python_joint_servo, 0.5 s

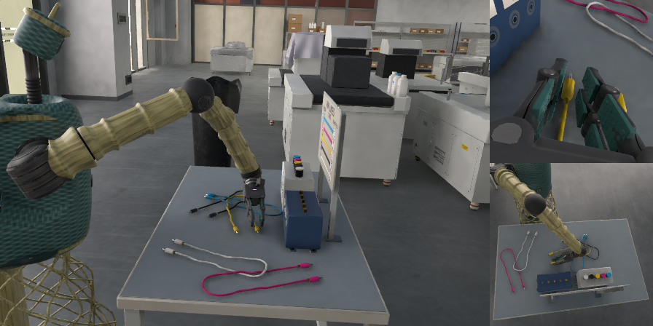R joints 116 -9 23 80 120 92 156, 775 -115 42, -16 -84 -52, -98 19 0, 23. Torso joints 586. Base. Camera 265 -1497 726, 30 91 -30, 95 -30 3
arm.servo_j([2.026, -0.164, 0.406, 1.395, 2.098, 1.600, 2.723])
arm.gripper.move(0.023)
torso.move(0.586)
base.move(0.000, 0.000, 0.000)

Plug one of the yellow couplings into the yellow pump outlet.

arm.servo_j([2.012, -0.162, 0.399, 1.397, 2.092, 1.588, 2.732])
